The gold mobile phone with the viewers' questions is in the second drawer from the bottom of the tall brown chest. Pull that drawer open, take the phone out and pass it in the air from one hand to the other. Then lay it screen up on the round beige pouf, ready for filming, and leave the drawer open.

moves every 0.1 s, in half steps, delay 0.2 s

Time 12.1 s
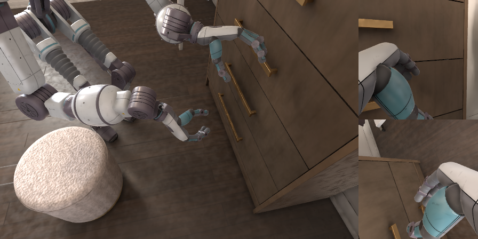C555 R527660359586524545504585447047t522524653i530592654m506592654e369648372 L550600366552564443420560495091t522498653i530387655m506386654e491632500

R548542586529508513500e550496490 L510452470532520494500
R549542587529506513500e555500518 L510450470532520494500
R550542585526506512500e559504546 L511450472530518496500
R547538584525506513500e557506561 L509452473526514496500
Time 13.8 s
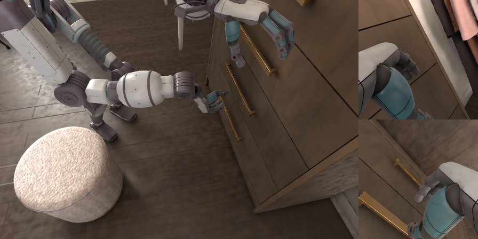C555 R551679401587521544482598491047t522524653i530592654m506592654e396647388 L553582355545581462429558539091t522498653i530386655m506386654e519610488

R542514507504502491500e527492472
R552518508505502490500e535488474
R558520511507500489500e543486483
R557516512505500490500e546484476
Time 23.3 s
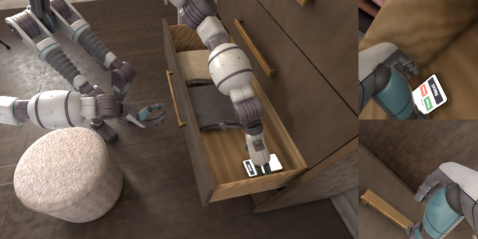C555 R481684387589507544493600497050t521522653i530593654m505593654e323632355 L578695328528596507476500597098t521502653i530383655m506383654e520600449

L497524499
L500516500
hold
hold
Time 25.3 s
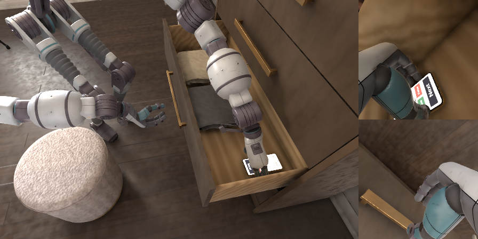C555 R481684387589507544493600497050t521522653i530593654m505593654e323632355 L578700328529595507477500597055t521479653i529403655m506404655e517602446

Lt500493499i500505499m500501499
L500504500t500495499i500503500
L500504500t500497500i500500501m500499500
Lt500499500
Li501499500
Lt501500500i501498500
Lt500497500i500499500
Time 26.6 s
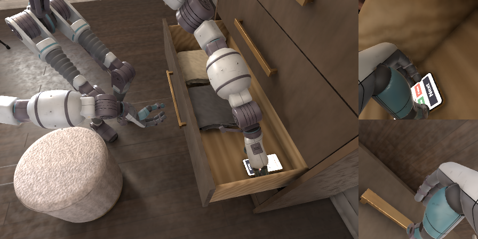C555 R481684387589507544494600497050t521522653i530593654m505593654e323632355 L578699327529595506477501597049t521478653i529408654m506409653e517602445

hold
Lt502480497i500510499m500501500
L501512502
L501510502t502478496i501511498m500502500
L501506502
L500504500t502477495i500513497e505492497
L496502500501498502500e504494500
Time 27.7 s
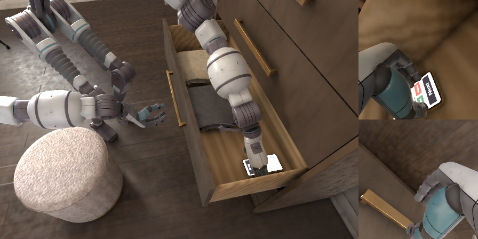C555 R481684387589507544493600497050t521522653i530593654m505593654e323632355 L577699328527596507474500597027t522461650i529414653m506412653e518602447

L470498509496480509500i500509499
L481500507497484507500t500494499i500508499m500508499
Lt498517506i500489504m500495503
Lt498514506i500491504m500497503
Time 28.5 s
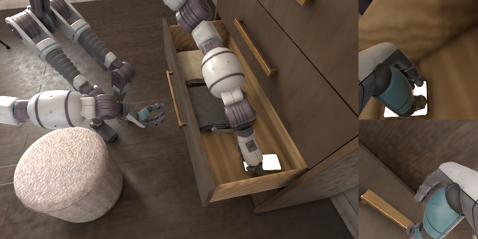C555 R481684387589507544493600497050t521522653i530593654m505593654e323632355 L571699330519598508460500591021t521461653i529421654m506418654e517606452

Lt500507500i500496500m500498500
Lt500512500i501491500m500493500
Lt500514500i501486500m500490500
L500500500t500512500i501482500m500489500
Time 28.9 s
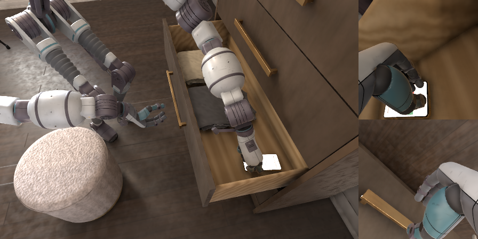C555 R481684387589507544493600497050t521522653i530593654m505593654e323632355 L571699330519598508460500591017t521459653i529423654m506421654e517606452

Lt500511500i500480499m500490500
Lt500511500i500480499m500490500
Lt500511500i500481499m500490500
Lt500511500i500483499m500489500
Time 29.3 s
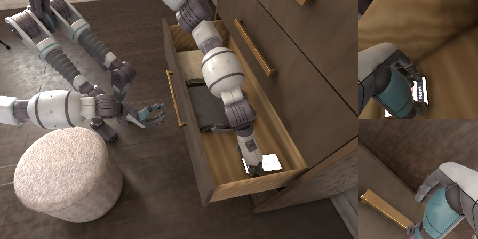C555 R481684387589507544493600497050t521522653i530593654m505593654e323632355 L571699330519598508460500592053t521477653i530401653m506406654e517606452

Lt500511500i500493500m500489500
Lt500511500i500499501m500489500
Lt500509500i500503502m500492500
hold
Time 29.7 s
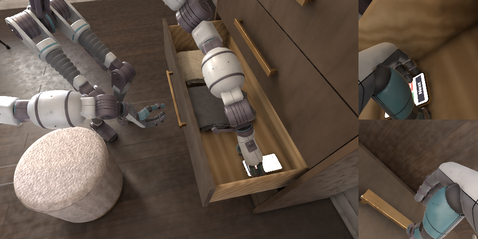C555 R481684387589507544493600497050t521522653i530593654m505593654e323632355 L571699330519598508460500592083t521491653i530384653m506392654e517606452

hold
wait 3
L500498500
L500496500
L500490500
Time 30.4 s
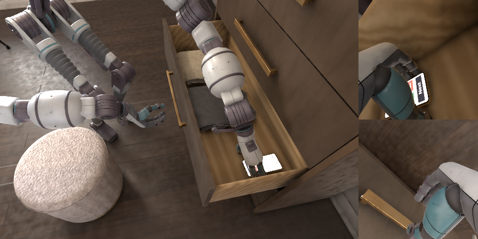C555 R481684387589507544493600497050t521522653i530593654m505593654e323632355 L571699330519598508460500592091t521498653i530386655m506386654e517606452

L500484500
L500476500
L500474500
L499476498
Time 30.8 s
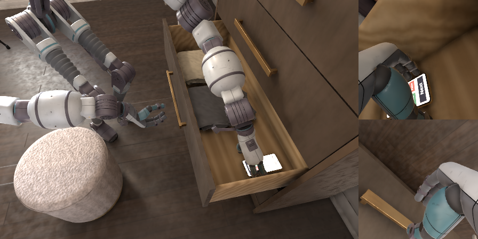C555 R481684387589507544493600497050t521522653i530593654m505593654e323632355 L571697330519598508460500592091t521498653i530386655m506386654e517606453

L500482500
L500488500
hold
hold
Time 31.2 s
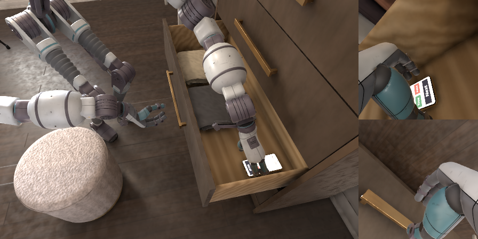C555 R481684387589507544493600497050t521522653i530593654m505593654e323632355 L571691330519598508460500592091t521498653i530386655m506386654e519604455

L503500501
L509500504501498497500
L519502507503496493500
L530506510507494489500
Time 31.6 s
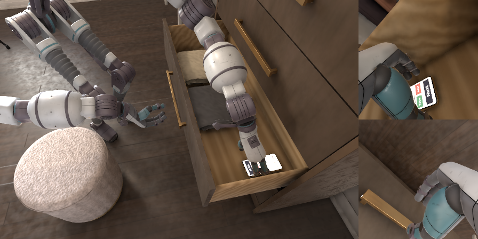C555 R481684387589507544493600497050t521522653i530593654m505593654e323632355 L571691330520598508460500591091t521498653i530386655m506386654e519604455

L539506514509492485500
L551506518512488481500
L559508523513486475500
L565508521515486472500
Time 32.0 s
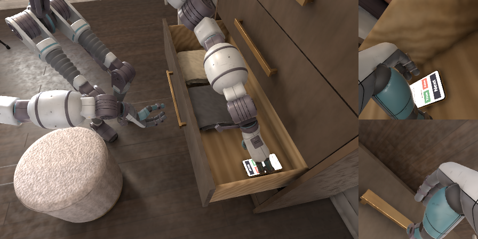C555 R481684387589507544493600497050t521522653i530593654m505593654e323632355 L579692333528595515455499589091t521498653i530386655m506386654e518604451

L567508525517486473500e492488456
L562506521515488474500e490484452
L556508519513490475500e484488451
L542510514510492482500e481494453
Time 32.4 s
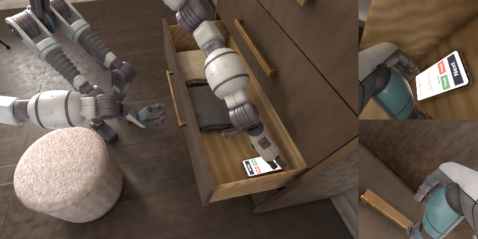C555 R481684387589507544493600497050t521522653i530593654m505593654e323632355 L593694339542586529445499584091t521498653i530386655m506386654e516602443

L532512511508494486500e480496456
L519520505e479500461
L506528501502498496500e478502464
L500528500e479502470
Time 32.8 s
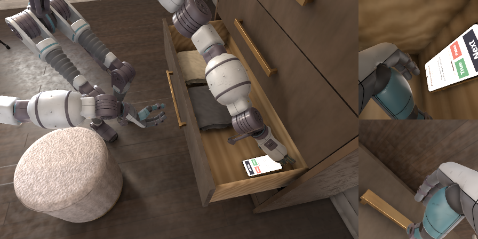C555 R481684387589507544493600497050t521522653i530593654m505593654e323631355 L602695342549579537441500580091t521498653i530386655m506386654e513601435

L500520500e485500479
Le491500489
L498504501
hold
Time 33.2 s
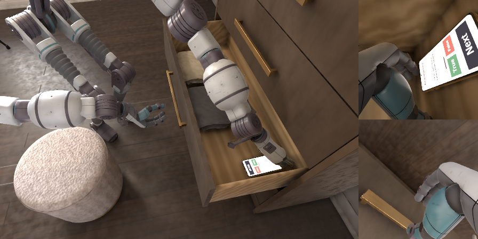C555 R481684387589507544493600497050t521522653i530593654m505593654e323632355 L603701342550578538440500580091t521498653i530386655m506386654e508601428

hold
L500504500
L500508500
hold
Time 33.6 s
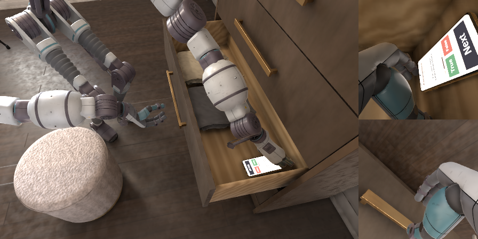C555 R481684387589507544493600497050t521522653i530593654m505593654e323632355 L603701342550578538440500580091t521498653i529386655m506386654e508601428

hold
L494502501500502504500
L484500505497504507500
L474498507495508510500
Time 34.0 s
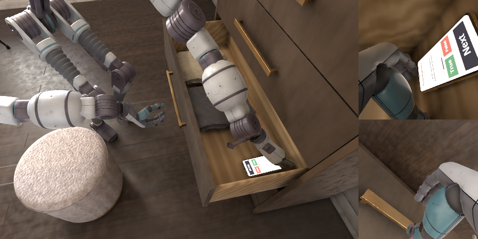C555 R481684387589507544493600497050t521522653i530593654m505593654e323632355 L602701342550578537440501580091t521498653i529386655m506386654e509601429

L463500509494510513500i502501500
L459500509492510514500
L459502509492510514500
L460502511492510514500i501502500e520506558
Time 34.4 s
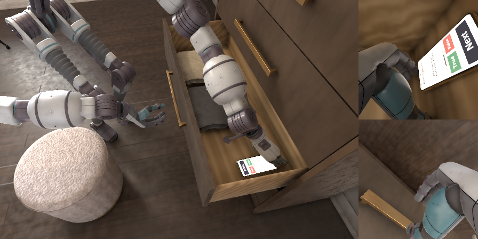C555 R481684387589507544493600497050t521522653i530593654m505593654e323632355 L596701343547583531445501583092t521498653i530385654m506386654e513604441

L459502509493512516500
L459502509493512516500
L462500507495510515500
L479482504497506511500i501502501
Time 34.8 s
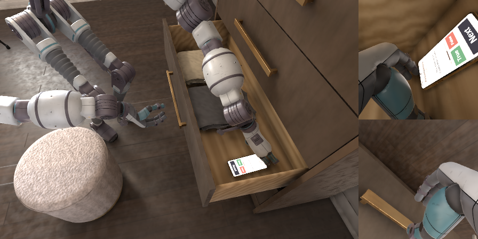C555 R481684387589507544493600497050t521522653i530593654m505593654e323632355 L586701345540589521452501588092t521498653i530386654m506386654e517607457

L492462495498504508500
L488462484496506512500i499500500
L469476472493510519500
L455486462490512525500e513484494
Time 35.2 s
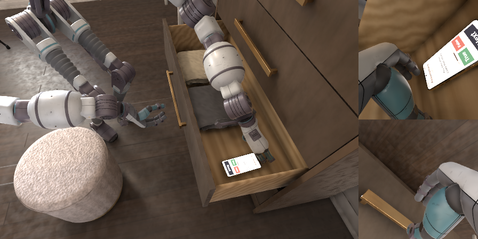C555 R481684387589507544494600497050t521522653i530593654m505593654e323632355 L581695344534593517457500590091t521498653i531387655m506386654e520605462

L448490454490514530500i500499500
L448492454490514530500
L450494458489514528500
L459494464490512522500
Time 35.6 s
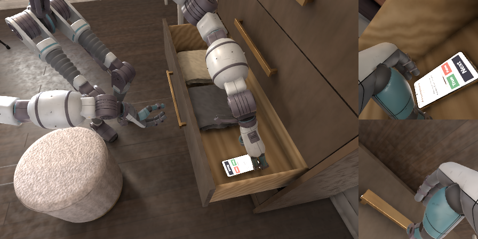C555 R481684387589507544493600497050t521522653i530593654m505593654e323632355 L570693334517598508466499594091t521498653i530386655m506386654e522602459

L469494472493508519500
L480496482494504513500
L485498488496504509500
hold
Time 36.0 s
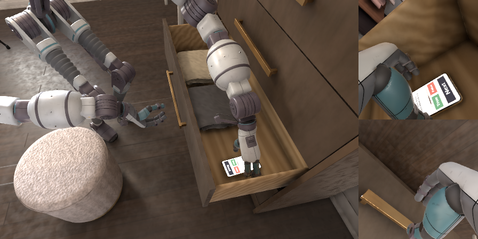C555 R481684387589507544493600497050t521522653i530593654m505593654e323632355 L562692328504600501473500596091t521498653i530386655m506386654e521602456

hold
L500500500
hold
L500502500i500499500m500499500
L498510504500504500500
L495518508500506500500
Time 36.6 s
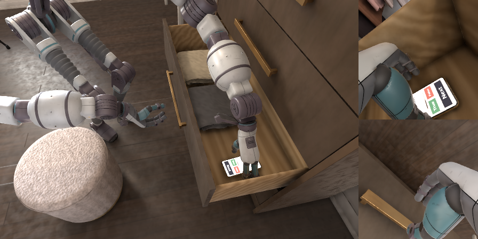C555 R481684387589507544493600497050t521522653i530593654m505593654e323632355 L561692327501600501474500596092t521498653i530386655m506386654e521602455

L495524508500506500500
L497528507500504500500
L498530504e495504491
L498528501500502500500
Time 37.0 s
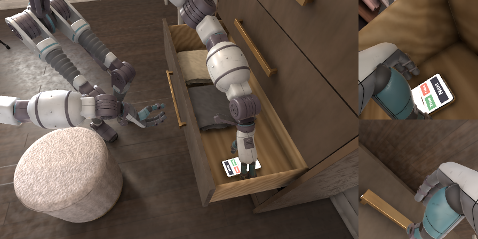C555 R481684387589507544493600497050t521522653i530593654m505593654e323632355 L560697329501600500478500597092t521498653i530385655m506385654e520604455

L500522500
L501516502
hold
hold
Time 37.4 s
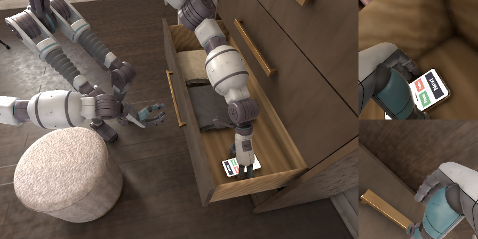C555 R481684387589507544493600497050t521522653i530593654m505593654e323632355 L560701329501600500479500598092t521498653i530385655m506386654e519604453

L500496500t500498500i500501500m499502500
L500488500t500494500i500505500m500505500
L500488500t500491500i500508500m500509500
Lt500490500i500510500m500510500
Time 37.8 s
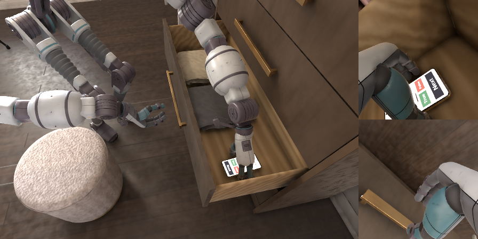C555 R481685387589507544493600497050t521522653i530593654m505593654e323632355 L560700329501600500478500598088t521496653i530387655m506388654e519604453

Lt500489500i500510500m500511500
Lt500490500i500511500m500505500
Lt500497500i500505500m500505500
Lt500498500i500505500m500504500
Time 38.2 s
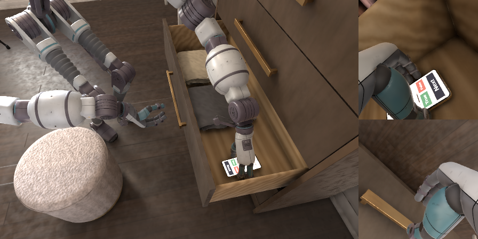C555 R481684387589507544493600497050t521522653i530593654m505593654e323632355 L560700329501600500478500598063t521483653i530400655m506400654e519604454

Lt501496500i500504500m500502500
Lt501481497i500513498m500505499
Lt502469494i499521496m500510498
Lt502475495i500516497m500509498
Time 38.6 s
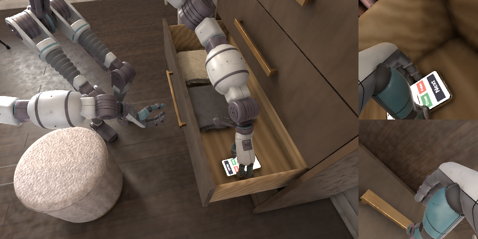C555 R481684387589507544493600497050t521522653i530593654m505593654e323632355 L560699329501600500478500598055t522480653i530404655m506403654e519604454

Lt501483497i500511498m500507499
Lt501488498i500507499m500505499
L500502500t501492499i500505499m500503499
L500504500t501495500i500503500
Lt501496500i500502500m500502500
Lt501498500i500501500m500501500
Lt500499500
Li500499500
Lt500497500i500501500
L500512500t501486498i500508499m500505499
L500518500t502473494i500516497m500509498
L499520503t503464490i499521495m500512497
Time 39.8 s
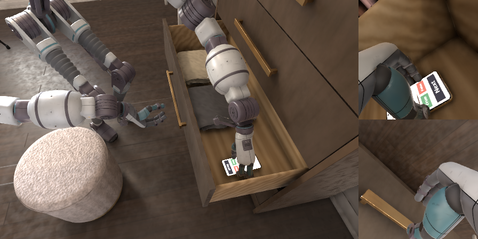C555 R481684387589507544493600497050t521522653i530593654m505593654e323632355 L560699329501600500478500598053t521479654i530407654m506404654e519604453

hold
hold
Li500521495
hold
hold
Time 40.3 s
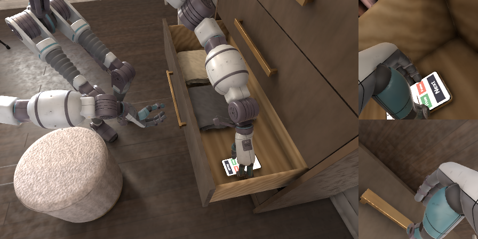C555 R481684387589507544494600497050t521522653i530593654m505593654e323632355 L560700328502600500478501598053t521479653i530408654m506404654e519604453

L499516503
L499514503
L499510503
L499506503
L499502503
L499496503
L500488500
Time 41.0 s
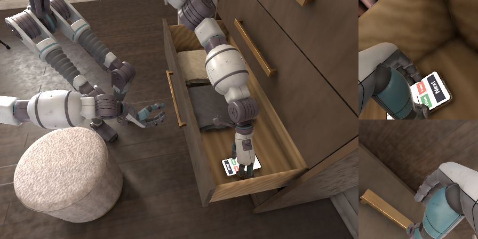C555 R481684387589507544493600497050t521522653i530593654m505593654e323632355 L560700329502600500478501598053t521479653i530408654m506404654e519604454

L502482499
L500476500
L500476500
L499482498
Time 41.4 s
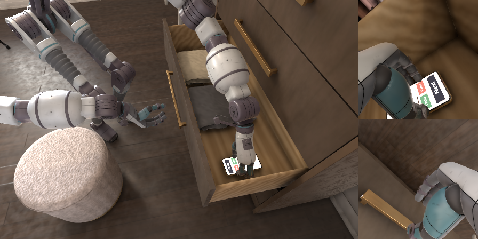C555 R481684387589507544493600497050t521522653i530593654m505593654e323632355 L560697329501600500478500598053t519479653i530408654m506404655e520603455

hold
hold
hold
R502498496t500497500i500503500m501503500 L496486505498502501500
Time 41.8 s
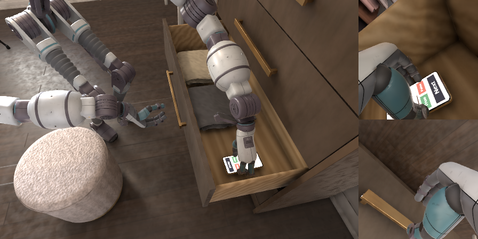C555 R481684387589507544493600497050t521522653i530593654m505593654e323632355 L560695329501600500478500598053t519479653i530408654m506404655e521603456

R505494490499498503500 L488472512496502500500
R508492486500496504500 L483458522491504501500e520492556
R508490483500494504500m500501500 L474446530489508502500
R511488479500492507500i500500501 L469432538488510503500
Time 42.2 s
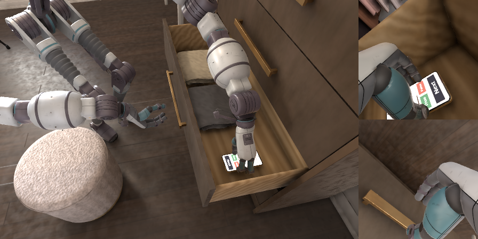C555 R482684385589509546492600497056t521520653i530596654m506596654e324631352 L558689331501600497480503598053t519479653i530408654m506404655e523602463

R512486474500492507500 L461422543484512505500
R511484468500490507500 L459414548483514506500
R511482465498490508500 L458410550483516506500
R513480459499488510500 L457410548483516506500e517474588
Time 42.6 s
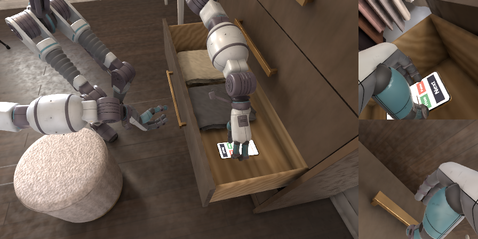C555 R484681380585513551487599496056t521520653i530596655m506596654e329629344 L550673340498599486488514598053t519479653i530408654m506404655e527600482

R510478456499486510500 L457412548483516506500e515470585
R507478451497484511500 L458414550483516506500e508472582
R504476449497484511500 L455414549480516505500e503474581
R498474447496484509500 L453414550480516505500e501474577
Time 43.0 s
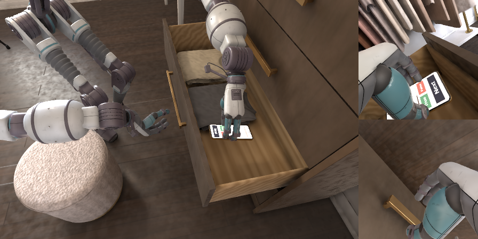C555 R486677371579520558480598493056t521520653i530596655m506596654e335624332 L541654350493596473499527596053t519479653i530408654m506404655e530594501

R493474450497482507500 L453414550480518505500e496476573
R487476452497482507500 L450416549478520506500e491482569
R481478453496484505500 L449418550478520506500e485488568
R475480456495486503500 L446422550477522505500e479496562
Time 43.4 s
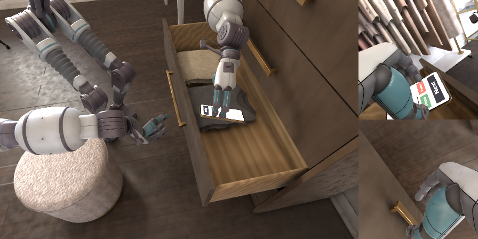C555 R484671360570526567475596489056t521520653i530596655m506596654e339617321 L530635360486591460510541590053t519479653i530408654m506404655e529589517

R470480460494486501500 L443424549476524503500e475504558
R465480463496484500500 L439428549474526504500e467516553
R462482465496486500500 L434434550474526504500e463524546
R461484468494488499500 L432446546473528502500e460530539
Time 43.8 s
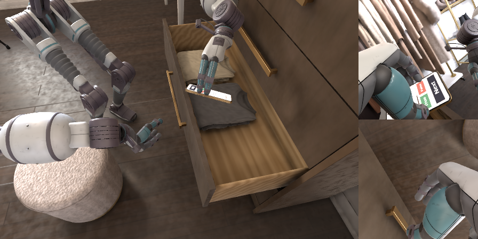C555 R477667351561529573476595482056t521520653i530596655m506596654e336609314 L517618371477582448524557579053t519479653i530408654m506404655e524590530

R457486472493488497500 L429458541474530500500e460538527
R455484476493488497500 L427476533473530498500e460542515
R453486477493488497500 L423494528475530497500
R452486480493488497500 L419514522479530492500
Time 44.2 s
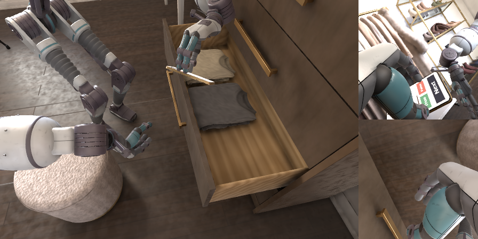C555 R468664345555532577479595476056t521519653i530596655m506596654e330601309 L502609380466571439539570560053t519479653i530408654m506404655e516596537

R452486483493488497500 L415532515480530487500
R449488487493490497500 L413550507482528483500e473542483
R449488487493490497500 L414564501487526480500e480534479
R449488489492490495500 L418572496493522476500e487528475
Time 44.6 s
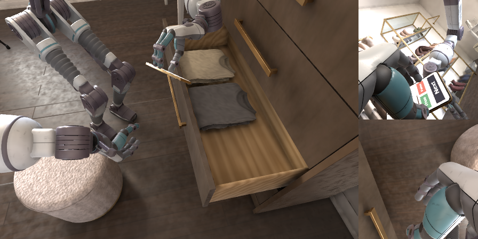C555 R457661341550535579483594469056t521520653i530596655m506596654e322591306 L484615383460565436556573539053t519479653i530408654m506404655e508606536

R448486492492490495500 L421574494495520473500e490524473
R450486495493490497500 L424576491498518471500e496522470
R452486494492490498500 L425576490500518469500e499518468
R454488498492490498500 L425576490503516470500e501516464
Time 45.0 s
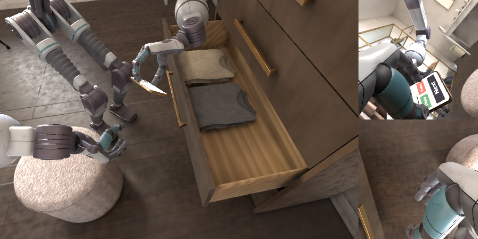C555 R446658340545538581488592463056t521519653i530596655m506596654e314578303 L466631382464570439575561526053t519479653i530408654m506404655e506612530

R460488499493490497500 L427576488506514468500e504516460
R464488503494490499500 L426576487507514465500e502520454
R469488503494492499500 L427572488507512465500e500522451
R474490504494494499500 L432564488508510467500e495524449
